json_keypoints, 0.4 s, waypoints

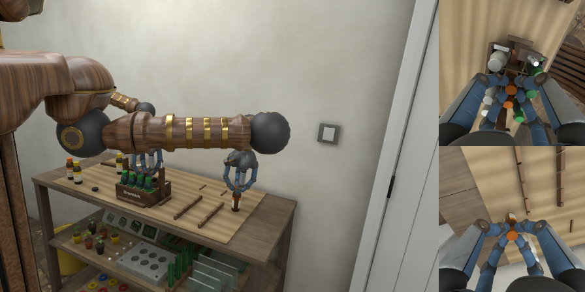R 661 -422 960, 0 10 -99, 86 50 5, 20, tips 0 -20 178, 20 0 178, 0 20 178, -20 -1 178. L 555 -20 970, 1 1 -100, -50 -86 -1, 26, tips 0 22 179, 22 0 178, 0 -25 179, -23 0 178. Base. Camera -371 -839 1497, 85 42 -30, 46 -89 5
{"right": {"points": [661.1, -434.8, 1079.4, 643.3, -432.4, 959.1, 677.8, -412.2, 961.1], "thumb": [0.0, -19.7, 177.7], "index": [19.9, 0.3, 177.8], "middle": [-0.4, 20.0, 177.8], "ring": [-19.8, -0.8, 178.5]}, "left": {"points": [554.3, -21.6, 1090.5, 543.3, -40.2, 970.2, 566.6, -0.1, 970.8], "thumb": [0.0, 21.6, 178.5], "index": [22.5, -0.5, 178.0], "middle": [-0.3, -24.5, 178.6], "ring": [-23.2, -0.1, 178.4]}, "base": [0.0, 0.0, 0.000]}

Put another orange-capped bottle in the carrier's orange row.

{"right": {"points": [660.8, -434.8, 1082.4, 649.5, -428.5, 962.4, 671.1, -415.9, 963.7], "thumb": [0.0, -9.4, 172.4], "index": [2.9, 0.3, 168.7], "middle": [-0.5, 2.9, 168.7], "ring": [-1.6, 0.2, 168.1]}, "left": {"points": [553.9, -21.5, 1093.3, 541.4, -42.8, 973.0, 567.7, 2.5, 973.7], "thumb": [0.0, 26.2, 178.9], "index": [26.5, -0.5, 178.7], "middle": [-0.3, -26.6, 178.7], "ring": [-27.3, -0.1, 179.1]}}
